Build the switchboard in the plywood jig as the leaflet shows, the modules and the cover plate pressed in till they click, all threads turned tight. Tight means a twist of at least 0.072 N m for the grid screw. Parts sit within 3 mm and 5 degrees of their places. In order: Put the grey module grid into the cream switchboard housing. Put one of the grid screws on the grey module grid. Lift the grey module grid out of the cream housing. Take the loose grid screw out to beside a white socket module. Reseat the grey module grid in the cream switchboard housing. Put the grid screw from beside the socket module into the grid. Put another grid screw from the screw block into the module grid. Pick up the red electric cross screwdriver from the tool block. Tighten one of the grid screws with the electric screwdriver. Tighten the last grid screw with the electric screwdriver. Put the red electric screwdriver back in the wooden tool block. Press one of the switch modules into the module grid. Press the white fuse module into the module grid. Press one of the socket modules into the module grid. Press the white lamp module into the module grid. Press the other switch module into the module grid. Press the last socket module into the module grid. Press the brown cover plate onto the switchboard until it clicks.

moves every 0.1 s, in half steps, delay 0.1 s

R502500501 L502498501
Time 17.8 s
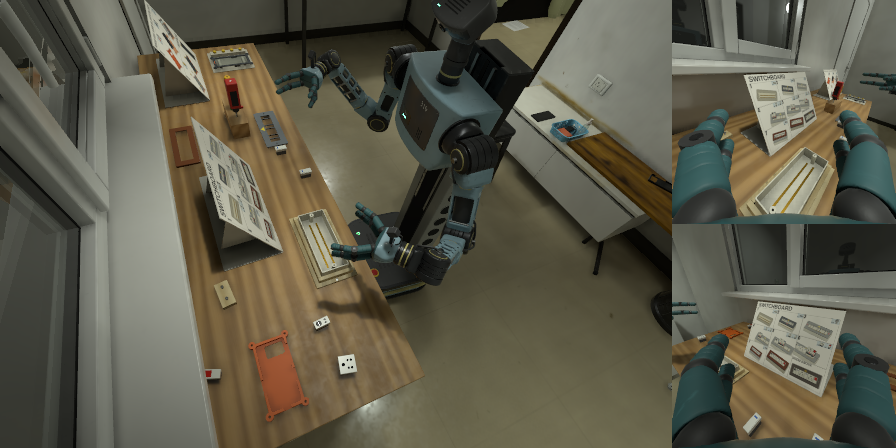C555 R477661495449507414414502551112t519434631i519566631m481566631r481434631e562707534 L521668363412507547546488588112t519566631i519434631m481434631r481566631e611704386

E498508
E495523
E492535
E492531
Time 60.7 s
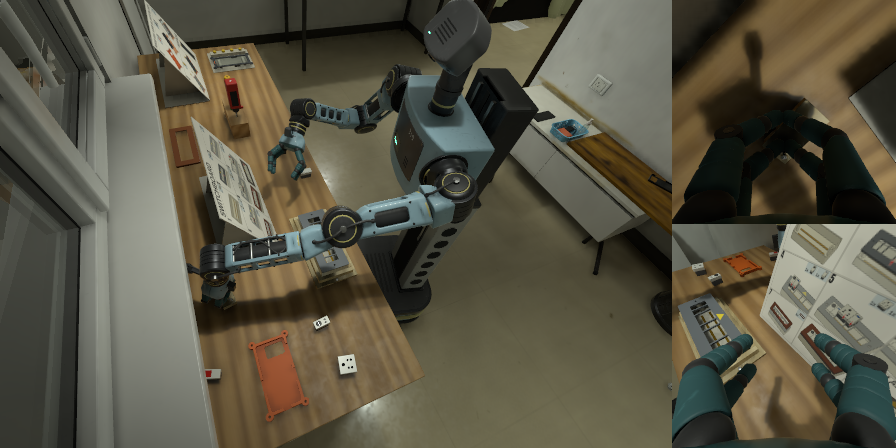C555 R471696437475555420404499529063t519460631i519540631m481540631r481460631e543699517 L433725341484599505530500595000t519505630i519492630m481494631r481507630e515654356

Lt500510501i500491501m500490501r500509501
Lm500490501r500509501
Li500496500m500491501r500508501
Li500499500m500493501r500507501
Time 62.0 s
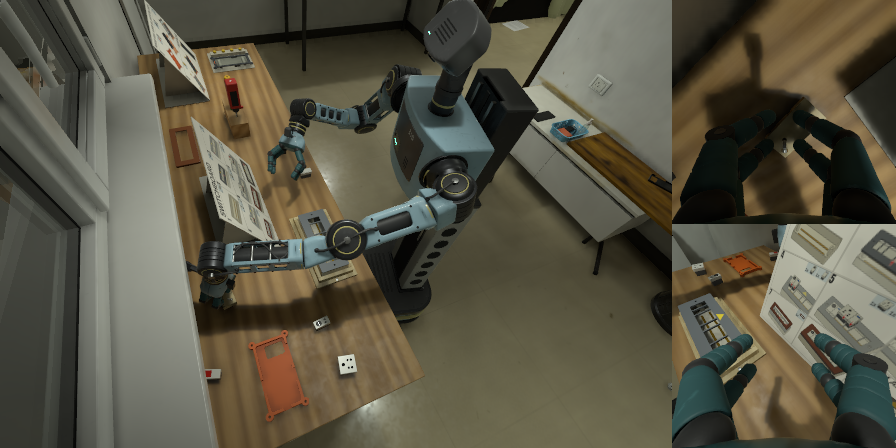C555 R471696436475555420404499529063t519460631i519540631m481540631r481460631e543699517 L434722340483599505530501595017t519517631i519484631m481481631r481518631e518657349

hold
hold
L514492500503498508500t500495500i500505500m500505500r500494500
L528488502506496517500m500505500
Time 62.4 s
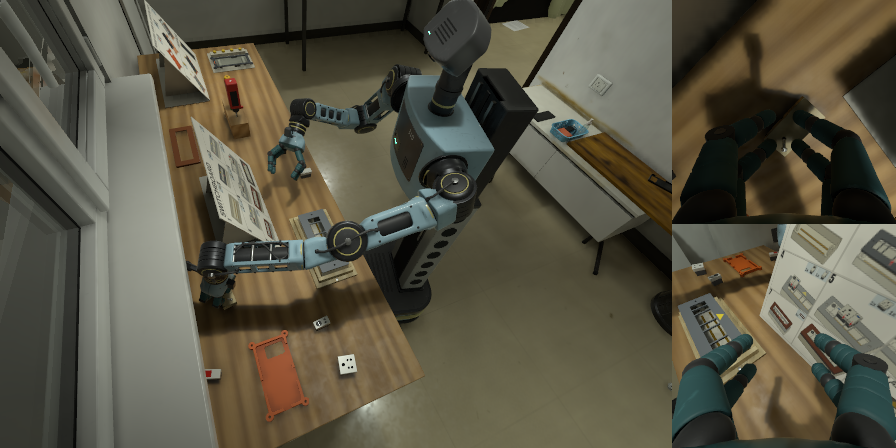C555 R471696437475555420404499529063t519460631i519540631m481540631r481460631e543699517 L434722340483598505530500595017t519517631i519484631m481484631r481516631e518658349

L550484503509496525500t500495500i500505500m500505500r500494500
L568480505512496534500t500495500i500506500m500505500r500494500
L579478511513496540500t500495500i500505500m500505500r500494500
L581478515514498544500t500495500i500505500m500505500r500494500
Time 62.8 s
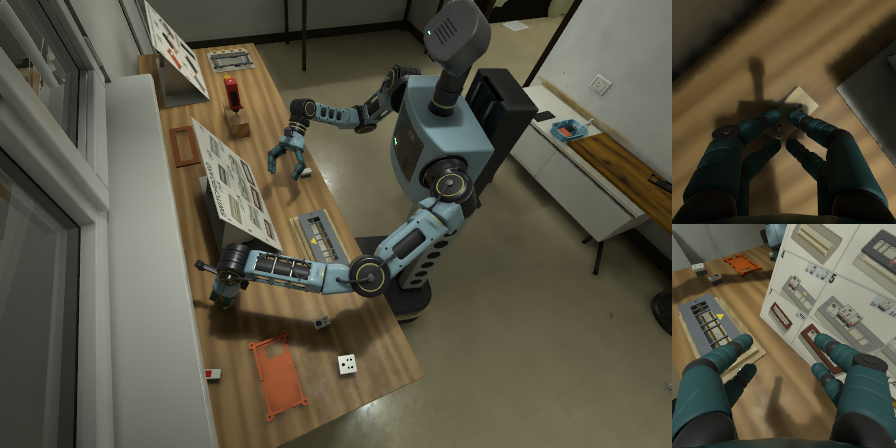C555 R471696436475555420404499529063t519460631i519540631m481540631r481460631e543699517 L440719341468595508527501596004t519510631i519490631m481490631r481509632e532667332

L573482514516502547500t500495500i500505500m500505500
L559484510516504547500t500496499i500506498m500506498r500494498
L536484505516506549500t500493497i500511495m500511495r500488495
L512484500516506549500t500496498i500507497m500506497r500493497
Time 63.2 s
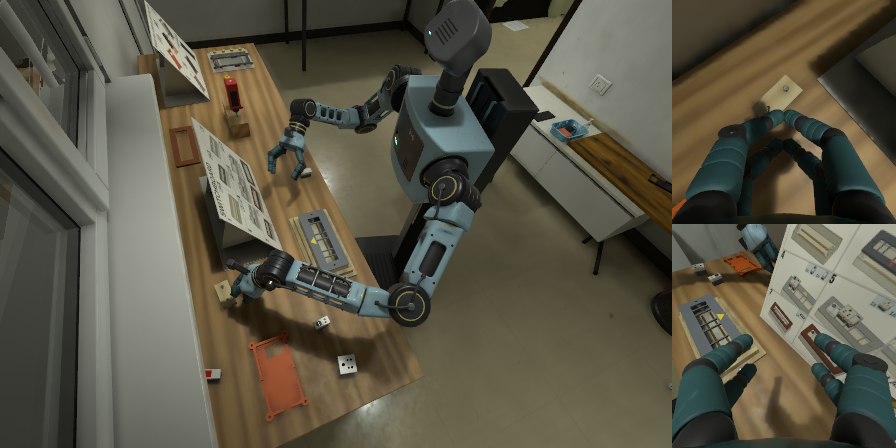C555 R471696436475555420404499529063t519460631i519540631m481540631r481460631e543699517 L451716342445582515527501596000t519506632i519493632m481493632r481506632e553672317

L485490494516506549500t500496498m500506497
L463500487516504547500
L459514476515500540500
L468528469512498534500
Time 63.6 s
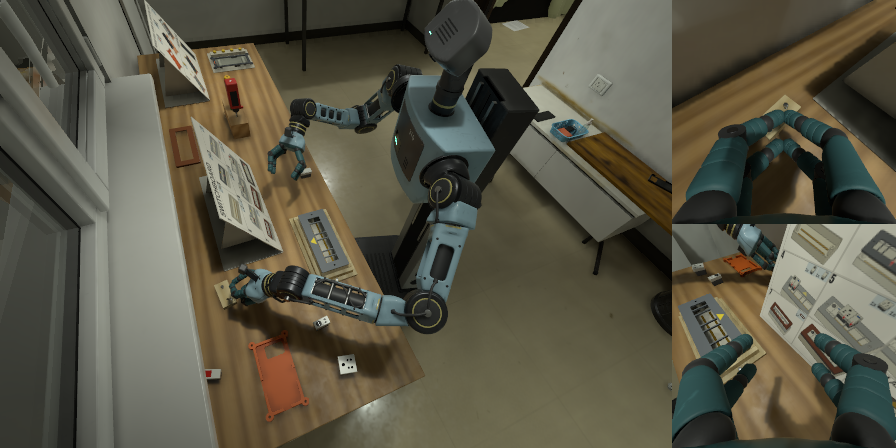C555 R471696436475555420404499529063t519460631i519540631m481540631r481460631e543699517 L448715342426564523530500595000t519506631i519494631m481493631r481505632e563673314

L482528471507496523500t500497498i500506497
Lr500495497
Lm500506498
Lt500497499i500505498m500505498
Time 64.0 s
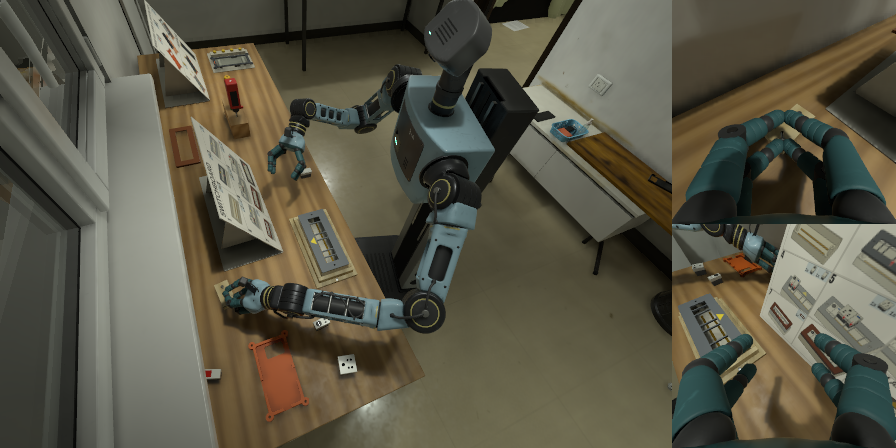C555 R471696436475555420404499529063t519460631i519540631m481540631r481460631e543699517 L444719338419553525529499596000t519506631i519494631m481493631r481505632e564676316

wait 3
Li500504498
hold
Lr500495498
Lt500498499
Lm500504498
hold
Lr500496498
L502504502
L500514502498500500500m500504498
L500522502
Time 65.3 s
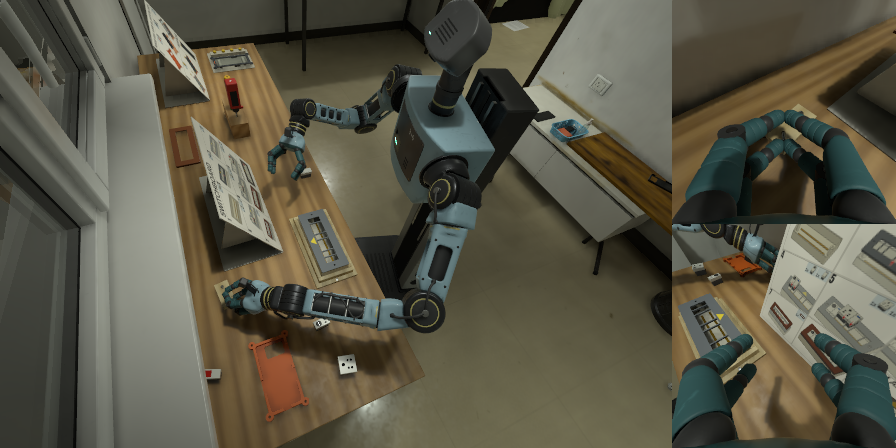C555 R471696436475555420404499529063t519460631i519540631m481540631r481460631e543699517 L444719337419553524528499596000t519507631i519494631m481493631r481506631e564676316

L497522504i500504498
L495516503
Lr500496498
L496502501
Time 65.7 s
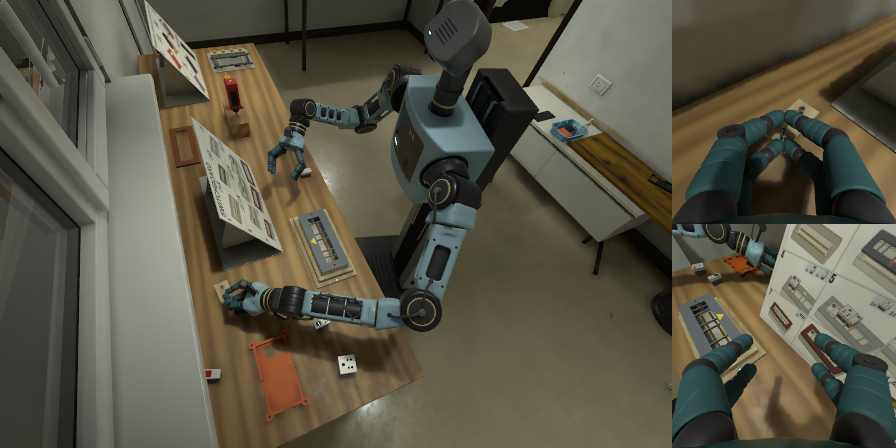C555 R471696436475555420404499529063t519460631i519540631m481540631r481460631e543699517 L443723338419553524529500596000t519507631i519494631m481493631r481506631e563678317

hold
L495498503
Lm500503498
hold
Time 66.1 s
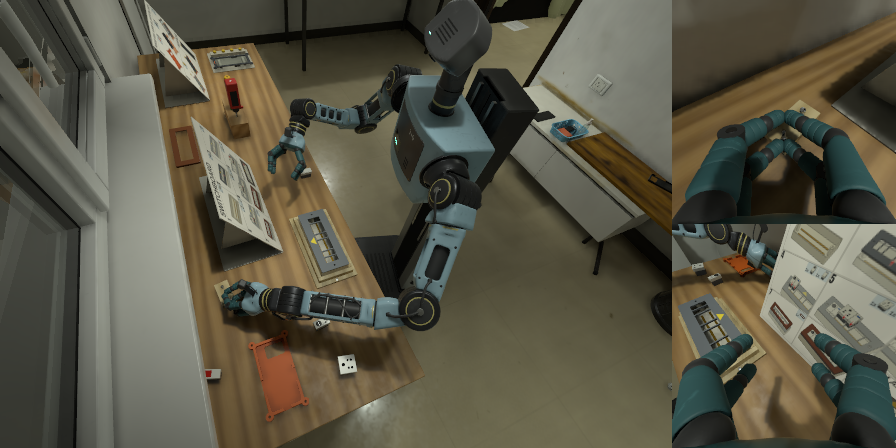C555 R471696436475555420404499529063t519460631i519540631m481540631r481460631e543699517 L443723338419553524528500596000t519507631i519494631m481493631r481506631e562678318

L500498502
Li500503498
hold
Lr500497498
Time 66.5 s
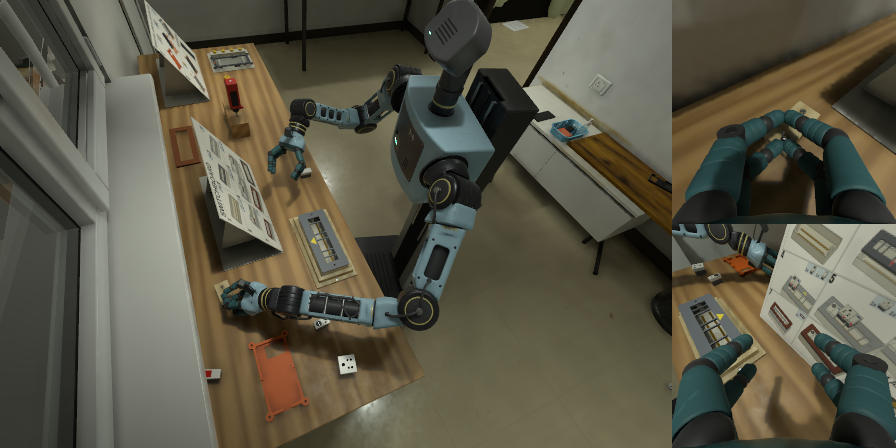C555 R471696436475555420404499529063t519460631i519540631m481540631r481460631e543699517 L442723338419553524528500596000t519506631i519493631m481493630r481506631e562678318

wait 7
L500498502
hold
L498498502
hold
L500496502
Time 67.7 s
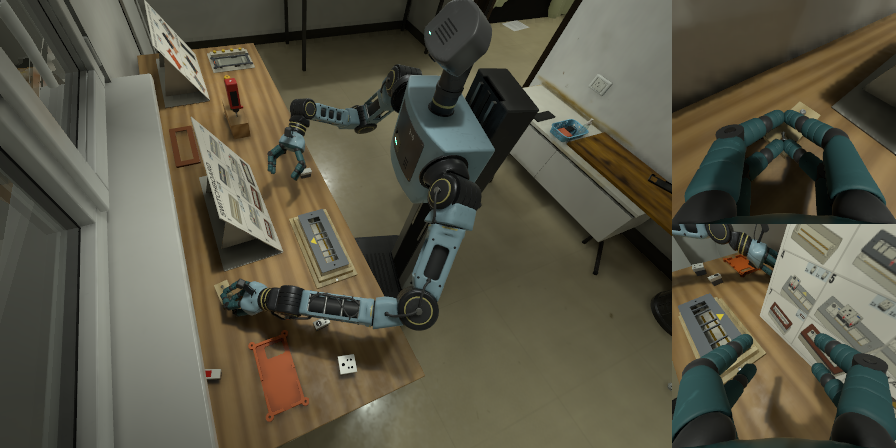C555 R471696436475555420404499529063t519460631i519540631m481540631r481460631e543699517 L442723338419553524528500596000t519506631i519493630m481493630r481506630e561678318

hold
L500494502
hold
L500494502
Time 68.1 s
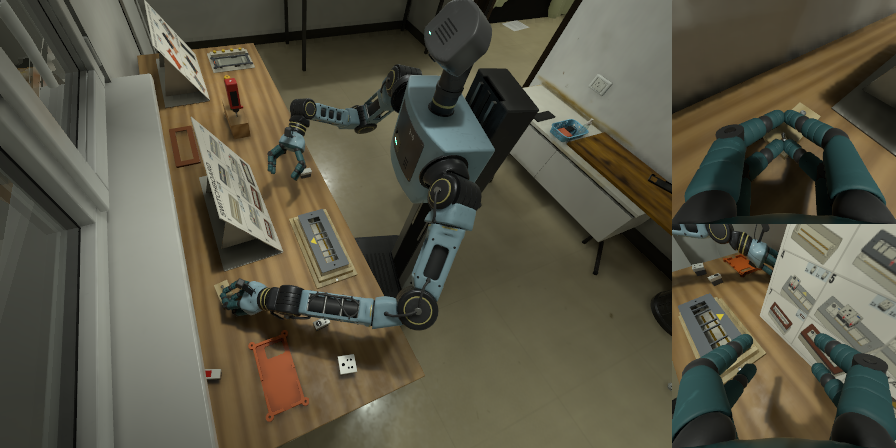C555 R471696436475555420404499529063t519460631i519540631m481540631r481460631e543699517 L441723338419553524528500596000t519506631i519493630m481493630r481506630e561678318

hold
L500496502
L500496502
hold
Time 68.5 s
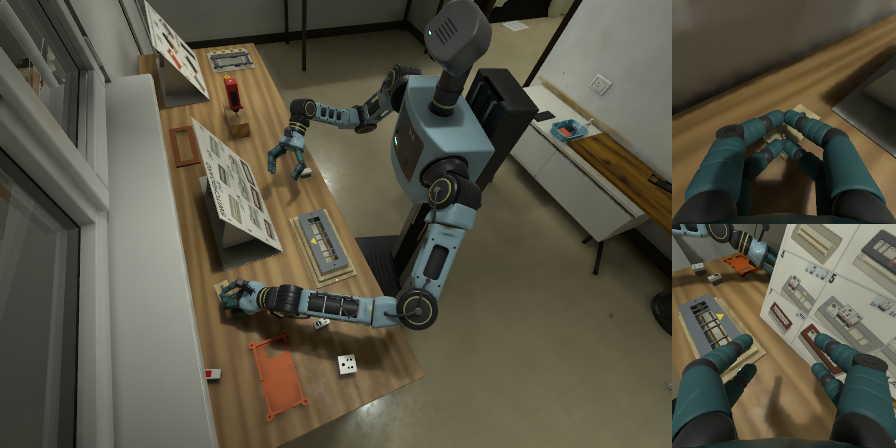C555 R471696436475555420404499529063t519460631i519540631m481540631r481460631e543699517 L441722338419553524528500596000t519506631i519493630m481493630r481506630e561678318

hold
hold
hold
hold
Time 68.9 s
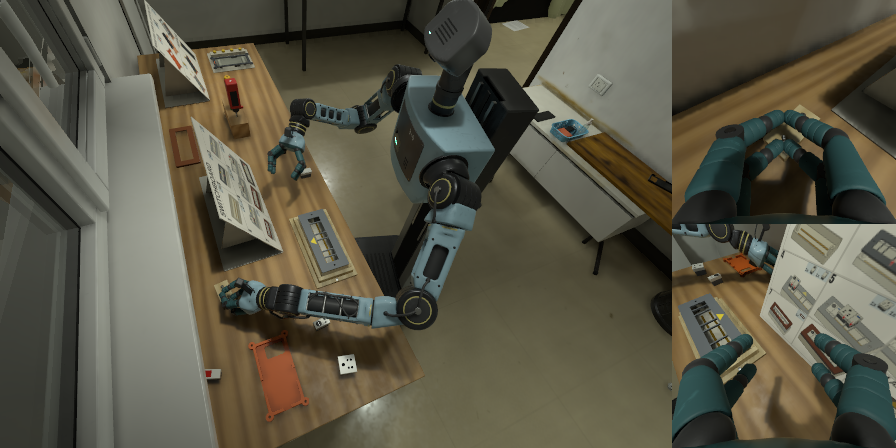C555 R471696436475555420404499529063t519460631i519540631m481540631r481460631e543699517 L441722338419553524528500596000t519506631i519493630m481493630r481506630e561678318

hold
L502498500
L504498499
L506500499
L508502499
L506504501
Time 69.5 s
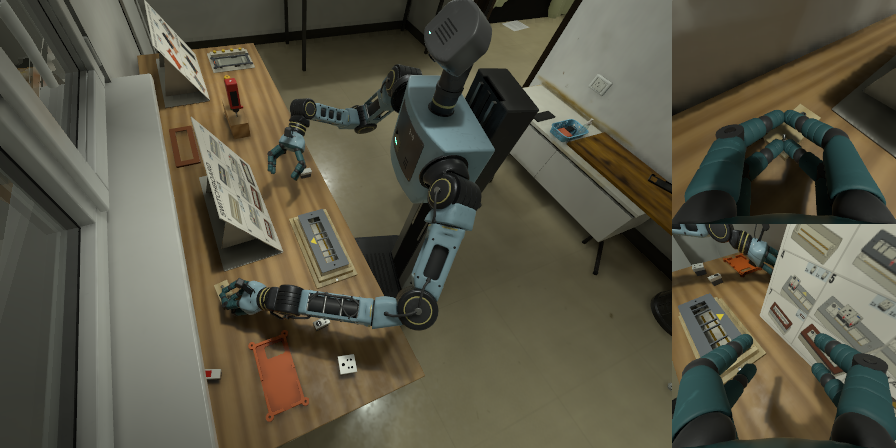C555 R471696436475555420404499529063t519460631i519540631m481540631r481460631e543699517 L441722338419553524528500596000t519506631i519493630m481493630r481506630e561678318

L504504501
L502502502
L500500502
L500500502
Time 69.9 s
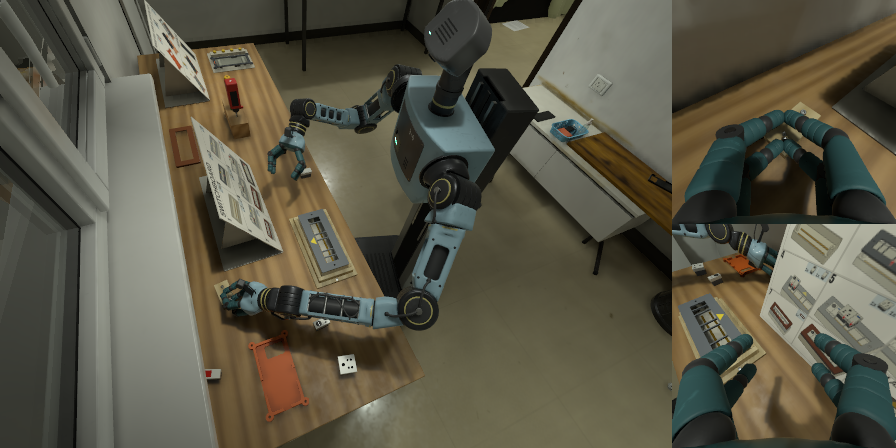C555 R471696436475555420404499529063t519460631i519540631m481540631r481460631e543699517 L442723338419553524528500596000t519506631i519493630m481493630r481506630e561678318

L500500502
L500498502
L500498502
L500498502
